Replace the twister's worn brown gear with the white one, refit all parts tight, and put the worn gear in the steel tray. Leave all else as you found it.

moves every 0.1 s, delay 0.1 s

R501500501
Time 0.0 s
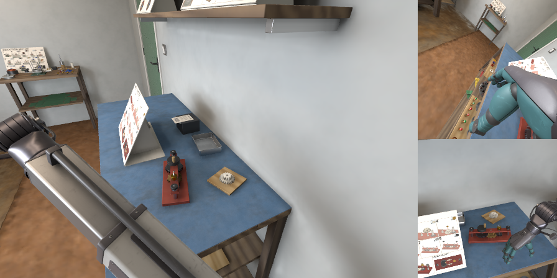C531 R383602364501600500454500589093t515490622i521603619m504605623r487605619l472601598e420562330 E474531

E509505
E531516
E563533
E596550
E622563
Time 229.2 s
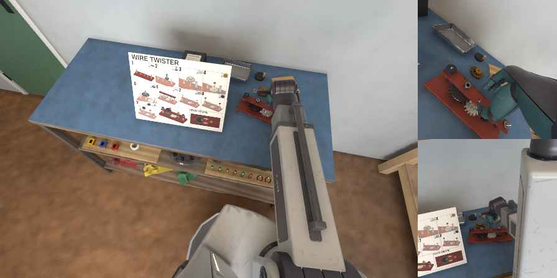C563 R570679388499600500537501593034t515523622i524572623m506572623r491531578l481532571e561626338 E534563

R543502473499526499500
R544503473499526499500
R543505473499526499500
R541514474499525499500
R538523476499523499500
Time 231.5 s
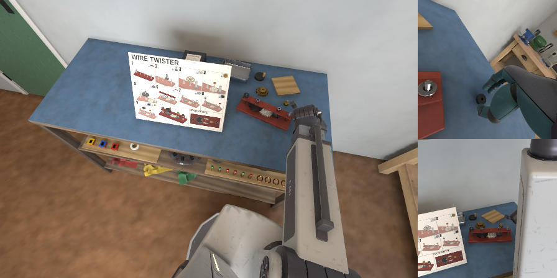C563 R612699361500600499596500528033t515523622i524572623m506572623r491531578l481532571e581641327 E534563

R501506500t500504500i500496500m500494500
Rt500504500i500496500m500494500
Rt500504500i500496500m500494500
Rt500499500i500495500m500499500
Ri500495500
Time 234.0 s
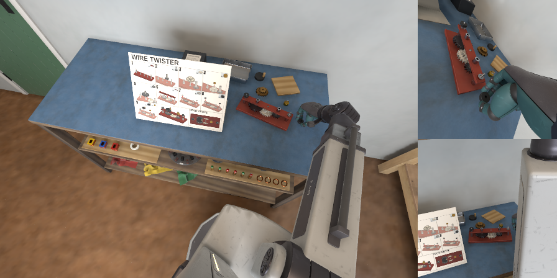C563 R602687370501600499469501595018t515530622i524563623m506563623r492529564l483531557e603632323 E534563

R493489508499460501500
R493489508499461501500
R493489508500462501500
R493489508500461501500
R493489508499460501500
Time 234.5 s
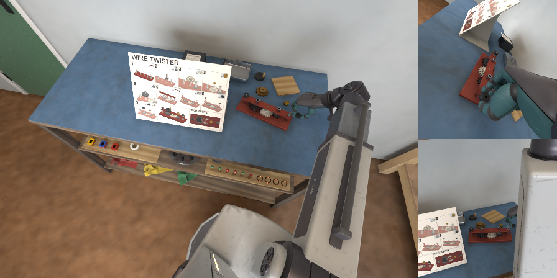C563 R598681374501600501414501551018t515530622i524563623m506563623r492529564l483531557e612627341 E534563

R493491508498461501500
R493493508499462501500
R493497507499465501500
R495505505499473500500
R497511504499482500500
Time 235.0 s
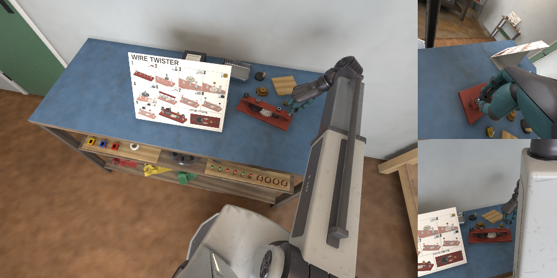C563 R594677378500600501402500482018t515530622i524563623m506563623r492529564l483531557e611624363 E534563

R498509502499490500500
hold
hold
hold
hold
R502501500
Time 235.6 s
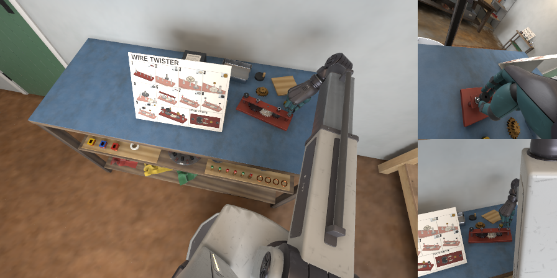C563 R592680379500600500406500465018t515530622i524563623m506563623r492529564l483531557e609627369 E534563

R502502500
R502505499
R501507499
R501507500
R501506500
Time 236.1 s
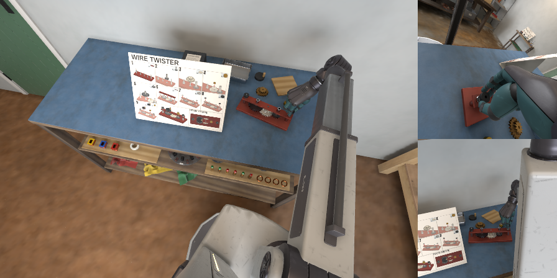C563 R593683379500600500406500465018t515530622i524563623m506563623r492529564l483531557e609629369 E534563

R501505500
R501504500
hold
hold
R501500500500525500500
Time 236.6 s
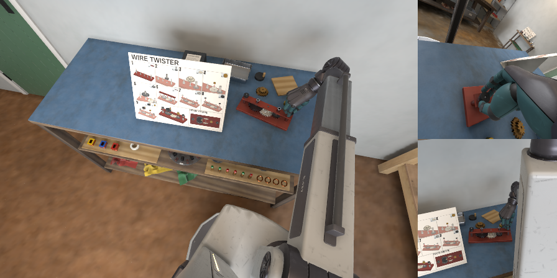C563 R593685379500600500406500465018t515530622i524563623m506563623r492529564l483531557e609631369 E534563

R501500500500549500500
R501500500500558500500
R501500500501559500500
R501500500501559500500
R501501500501559500500
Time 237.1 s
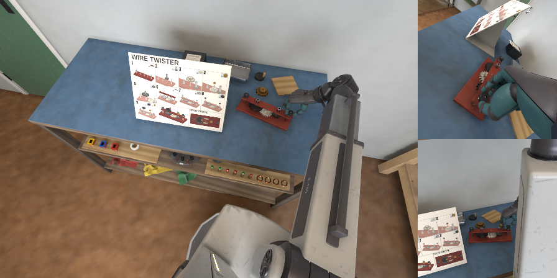C563 R592685379500600499421501561018t515530622i524563623m506563623r492529564l483531557e607630343 E534563

R501501500501560500500
R501500500501559500500
R501500500501554499500
R501501500500551499500
R501501500500549499500i498492498m501491497
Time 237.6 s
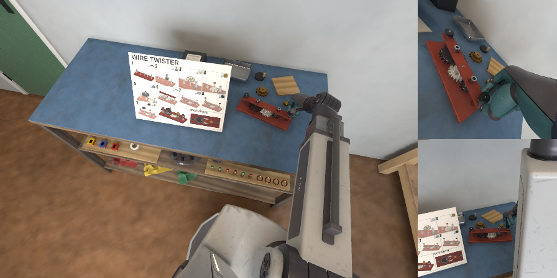C563 R593685379499600498506502600018t515530622i524563623m506563623r492529564l483531557e590630329 E534563

R501501500500549499500
R501501500500551499500
R501501500500554499500
R501500500499557499500
R501500500499559499500
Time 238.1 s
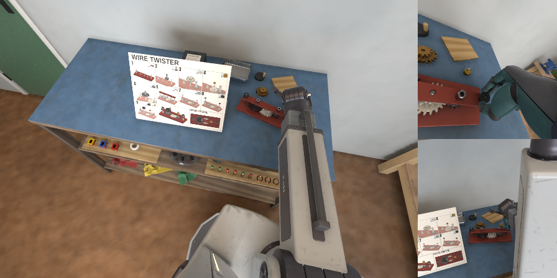C563 R593685379499600500585501552018t514530622i524563623m507563624r492529564l483531557e570630335 E534563

R501501500499560499500
R501500500498560499500
R501500501498559500500t501510497i499495499m499494498r500500499
R501501501498559500500t500503500i500499500m500499500r500500499l501500500
R500500500498552500500t501500500i500501500m500501500r499500500l499500500
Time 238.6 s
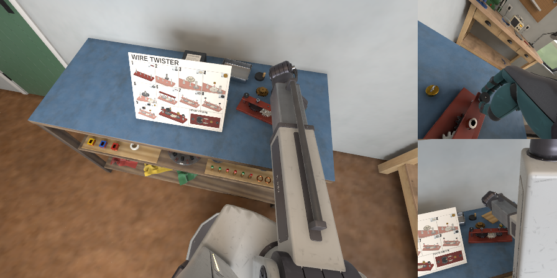C563 R593685379499600500585501447019t514529622i524563623m507564624r492529564l483531557e565630363 E534563

R501500500498530500500t501500500i500501500r499500500l499500500
R501500500499502501500t501500500i500501500m500500499r500500499l500500501
R501500500500472501500t501499500i500501500m500500499r501500500l501500500
R500500500500451500500t500496500i500504500m500503500
R500500499500442500500t500495499i500505500m500508499r500500503l500500502
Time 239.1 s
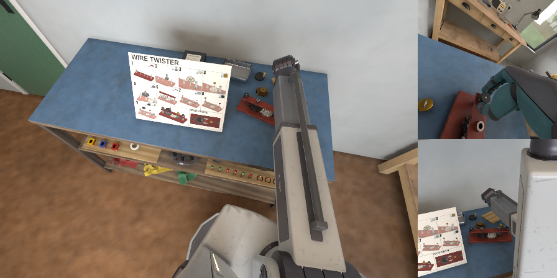C563 R593685379499600499580500440023t514527622i524565623m507566623r492529564l482531556e569631371 E534563

R501500499500441500500t500497499m499507499l500500505
R501500500501441500500t501500500m499503499r499501509l500500510
R501500500501441500500i500501500m499499500l500501510
R501500499501441500500r499501504
R501500499502442500500r500501503l500501505
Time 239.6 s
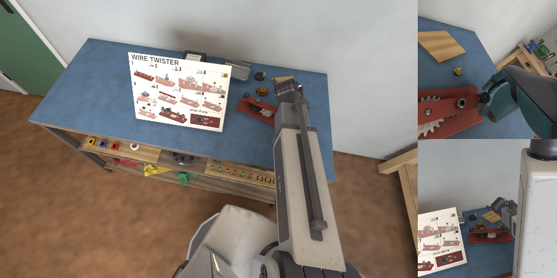C563 R593685379499600497589502545031t515524622i524570623m506572623r492530574l482531566e566630343 E534563

R501499499502446501500r500501503
R502499500502449501500r500501503
R502500500502451501500l500501502
R502500500501451501500
R502499501501449501500
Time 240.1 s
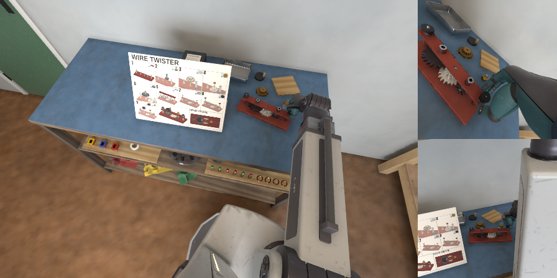C563 R592685379501600498512502599031t515525622i524570623m506571623r492531578l482532570e583630329 E534563

R502499501501445502500
R502500501501442502500
R501499501501441502500
R501499501500441502500
R502499501499441501500
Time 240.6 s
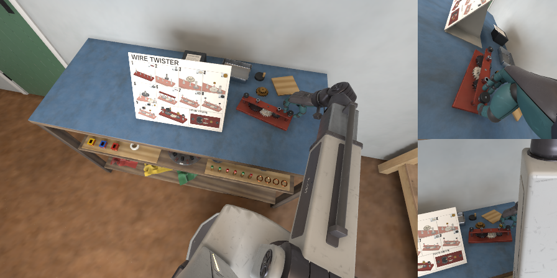C563 R592685379501600500420501560031t515525622i524570623m506571623r492531578l482532570e605631340 E534563

R502500500499441501500t500504500i500497500m500497500
R501500500499441501500t500505500i500495500m500495500
R501499501499453501500t500505500i500495500
R501499501498475501500t500505500i500495500m500495500
Rt500499500i500498500m500495500
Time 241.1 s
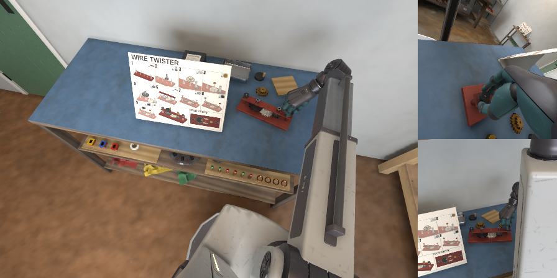C563 R593685379500600501405500468022t515529622i524566623m506566623r492531578l482532570e610631367 E534563

Rt500503499m500499500
Rt501509497i499496499m500498499r500499498l501500498
R502500500500511500500t501515495i499493498m500496497r500499496l502499496
R501500500500534500500
R501500499500552500500i499492499m500494498r500499496l502499496
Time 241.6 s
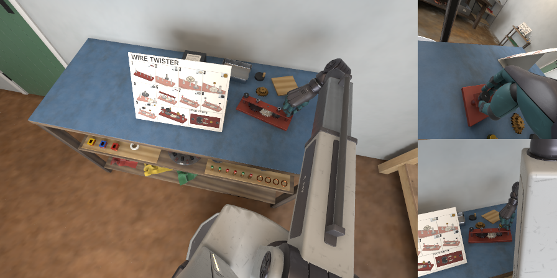C563 R593685379500600499402500479019t515531622i524565623m506565622r492531576l483532568e610631368 E534563

R501499499501557500500t502514495i498491498m500493498r500499496l501499496
R500499500501559500500r500499496l501499496
R500500500501559500500t502515495r500499496l501499496
R501500500501559500500r500499496l501500496
R501500500501558500500r500499496
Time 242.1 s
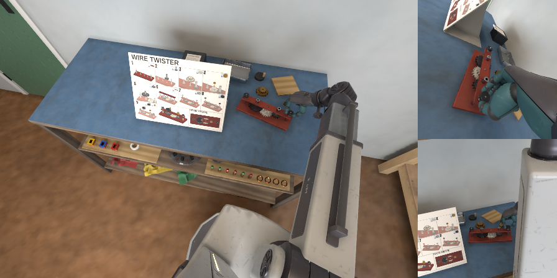C563 R593685379500600499435501576018t515530622i524564623m506564622r492529571l484530561e605631341 E534563

R501500500500558499500r500499496l500500498
R501500500500554499500r500499496l500500498
R500500500501550499500
R500500500501549498500
R501500500500549498500r500501498l500501500
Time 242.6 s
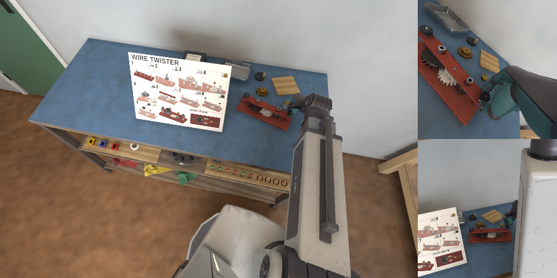C563 R593685379499600499531502595018t515531622i524564623m506564622r492528566l483530557e584630328 E534563

R501500501500552499500
R501500501499555499500
R501500501499558499500t503515495r500501497
R501500501499559498500
R502500501499559499500
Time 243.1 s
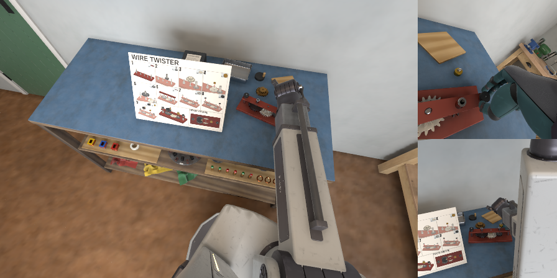C563 R593685379499600500597501523018t515531622i524564623m506564622r492529564l483531557e566630342 E534563

R502500501499559500500i499492499
R501499501498559500500t501507498i500497499m500497499r500500499
R501499501498558500500t500501500i500501500m500501500r500500501
R502500501498544500500t500499500
R502500500498519500500i499501500m500501500
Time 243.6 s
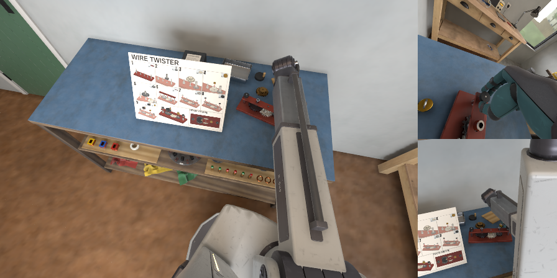C563 R593685379500600500563500422021t514529622i524565623m506565623r493529565l483531557e570631374 E534563

R501500500499489501500t501500500i500501500r500500499
R501500500499462501500t501499500i500502500m500501500
R501500499500446500500t501496500i500505500m500504500
R500499499500442500500t501496499i500504499
R500499499500441499500i500502499
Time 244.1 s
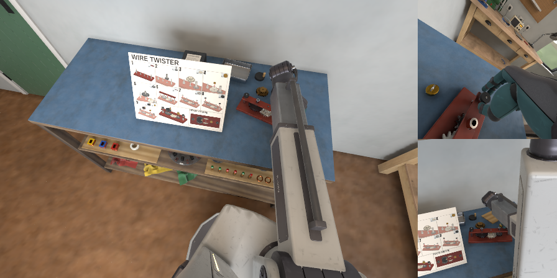C563 R593685379499600498597501477029t515525622i524569624m506569623r493529565l483531557e564631358 E534563

R501500500501440499500t500499500i500501499r499500503l500499504
R501500500501441500500i500501500r499501506l500500504
R501500499501441501500m500501500l500501509
R501499499502444501500l500501505
R502499500502448500500r500501503l500500506
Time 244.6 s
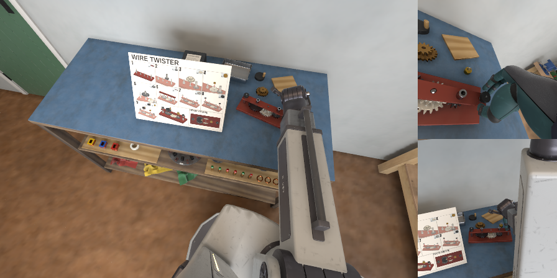C563 R592685379500600497572502570031t515524622i524570623m506570623r492530571l483531563e570630336 E534563

R502500500502450500500r500501503l500500505
R502500500501451501500r499501503
R502499500501451501500r499501503
R502499501501447502500l500501502
R502500501501444502500r500500502l500501502
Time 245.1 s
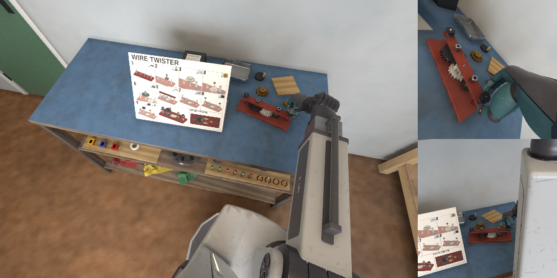C563 R592685379501600498486502599031t515524622i524570623m506571623r491531576l482531568e589630329 E534563

R502500501501442502500
R502499501500441502500l501501502
R501499501500440501500
R502499501500440501500t500501500m500499500
R502499500499441501500t500505500i500496500m500496500
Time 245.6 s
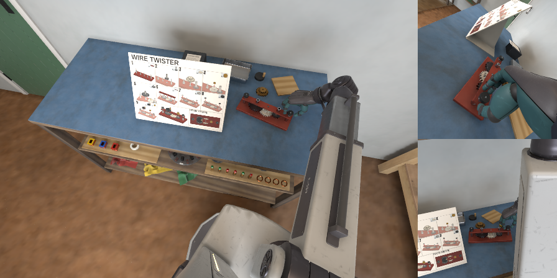C563 R592685379501600501405501532031t515524622i524570623m506571623r491532578l482532570e609631348 E534563

R501500500498443501500m500495500
R500500501498461501500t500505500i500495500m500495500
R501499501499484501500t500504500i500495500m500495500
Rt500502500i500495500m500495500
Rt500504498i500498499m500498499
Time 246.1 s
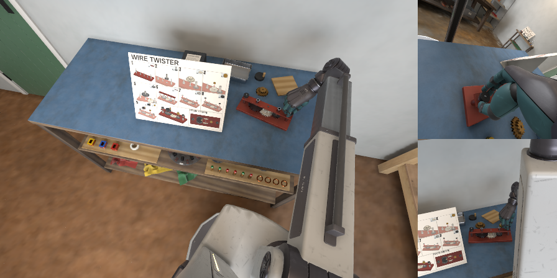C563 R592685379499600501406500465021t515529622i524565623m506565623r491532578l482532570e609631369 E534563

R501500500499501500500t501510497i499497499m500496498r500499496l501500497
R501500500499520500500t501516494i499494498m500494496l502499496
R501500500500543500500t501515495m500494497r500499496
R501499499500555500500t501515495i499492498m499492497r500499496l502499496
R501499499501558500500r500499496l501499496
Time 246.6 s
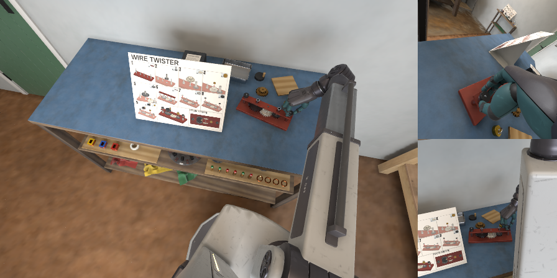C563 R593685379500600499400500507018t515531621i524564623m507564622r492531575l483531566e611631361 E534563

R500500500501559500500r500499496l501499496
R500499500501560500500m500493498r500499496l501499496
R501499500501559500500t502515495r500499496l501500497
R501500500501559499500r500499496
R501500500500555499500t503515495r500499496l500501498
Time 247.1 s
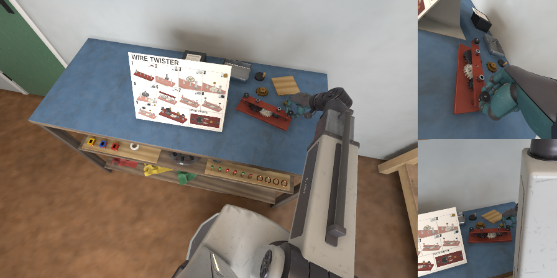C563 R593685379500600498462501592018t515531622i524564623m506564623r492529569l484530560e600631335 E534563

R500499500501552499500
R500500500501549499500r500500496l500501498
R500500500501549499500
R501500501500549499500
R501500501499553499500r500500497
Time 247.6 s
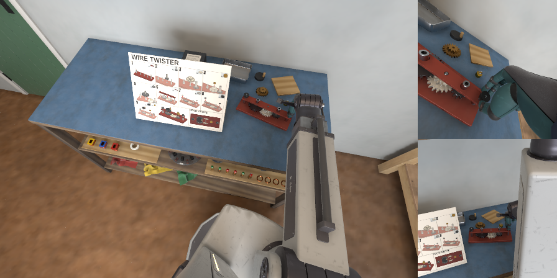C563 R593685379499600499554502584018t515531622i524564623m506564623r492529565l483531557e578630329 E534563

R501500501499558498500
R501500501499559498500
R501499501499558499500
R501499501499558499500
R502499501499559499500t501511497i499494499m500495498r500500499
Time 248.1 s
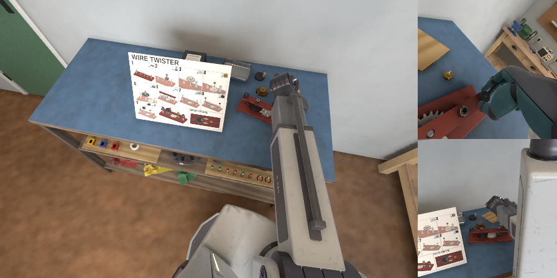C563 R593685379499600500600501493018t515531622i524564623m506563623r492528564l483531556e564631350 E534563

R502499501498559500500t500504499i500498500m500498500
R502499501498555500500t501500500i500501500m500501500r499500500
R501499501498534500500t501500500r499500500
R501500500499508501500t501500500i500502500m500501500r500500499
R501500499500478501500t501500500r500500499
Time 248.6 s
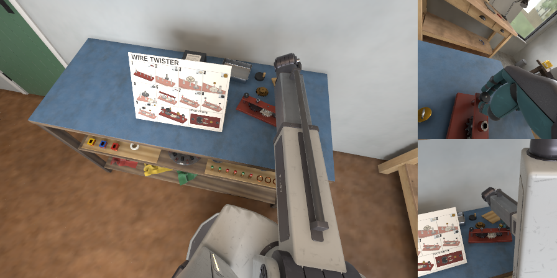C563 R593685379500600499561500421022t514529622i525565623m506566623r492528564l483531557e570631374 E534563

R501500500500454500500t501497499i500503500m500502499
R500500500500444500500t501496499i500504500m500504499
R501500499500441500500i500502500
R501500499500441500500t500498500i500501500m500503500r500500503l500500502
R501499500501441500500i499501500r500501506l500500508
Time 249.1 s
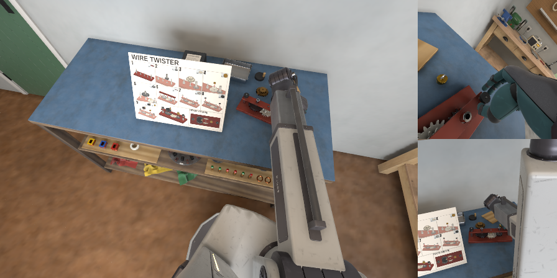C563 R593685379499600498600501497029t516525621i525569623m506569622r492528564l483531557e564631355 E534563

R501499500502441500500l500500506
R501500499502442500500r499502509l500501509
R501500499502445500500i500501500l500501505
R501499500502449500500r499502506l500501504
R502499500501451501500l500501502
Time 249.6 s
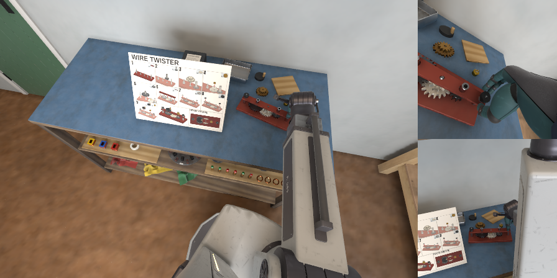C563 R592686379500600498550502586031t516524622i524570623m506570622r491530576l482532567e575630331 E534563

R502500500501451501500l500501502
R502500500501450501500l500501503
R502499500501446501500l500500502
R502499501501442502500
R502499501501441502500l500500501
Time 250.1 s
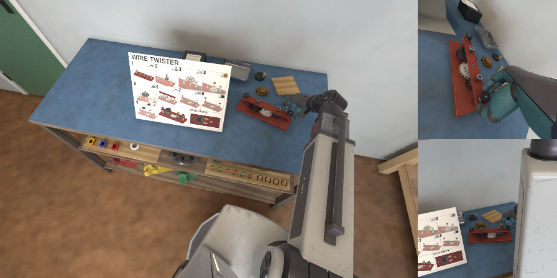C563 R592685379502600499457502590031t516524622i524570623m506570622r491532578l482532569e595630332 E534563

R502499501500441502500t499502500i500498500m500499500
R502499501500441502500t499505500i500496500m500495500l500500501
R502500501499448501500i500496500m500496500
R501500501499470501500t500504500i500495500m500496500
Rt500503500i500495500m500496500
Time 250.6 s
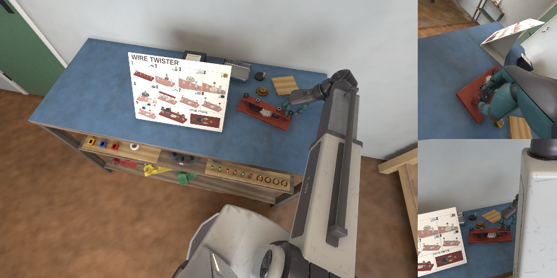C563 R593685379500600501401500512023t515529622i524567623m506566622r491532578l482532570e611631355 E534563

Rt500499500m500496500
Rt500501500i500499500m500501500
R501500500500507500500t501507498i499497499m500499499r500499498l501500499
R502500500500529500500t502514496i499494499m500496498r501499496l501499496
R501500499499549500500t502515495i499493498m500494498l502499496
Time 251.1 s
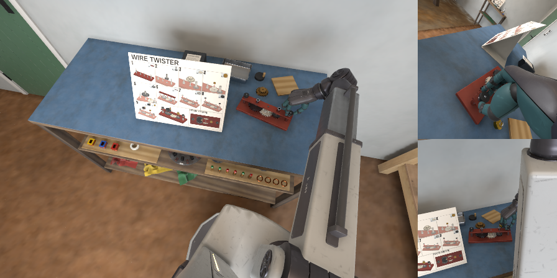C563 R592685379500600500402500519020t515529622i524564623m506565622r491531578l482532569e611631357 E534563

R501500499500558500500t502513496i499492498r500499496l502499496
R501500500501559500500t502513496r500499496l501500496
R500500500501559500500r500499496l501499496
R500500500500558499500r500499496l501499496
R501500500500554499500t504514495r500499496l501500496
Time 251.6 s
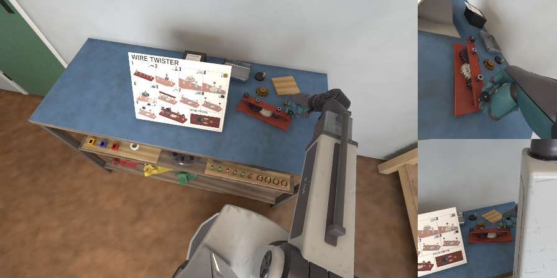C563 R593686379500600498481502598018t513530621i524563623m507564622r492530571l484530562e593630331 E534563

R501500500501550499500
R500500500501549499500m499495498r500499496
R500500501500549499500t503513496r500499496l500500498
R500500501500551499500
R501500501500555498500i498492498r500500496
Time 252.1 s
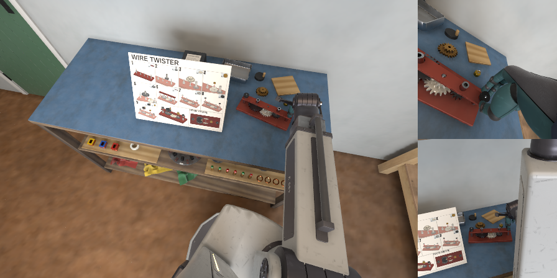C563 R593685379498600499560502580018t514531621i524564623m506564622r492528567l484531558e577630330 E534563

R501500501499558498500
R501500501499560499500
R502500501499559499500
R502499501498558499500
R501499501498559500500t502508498i499496499m500497499
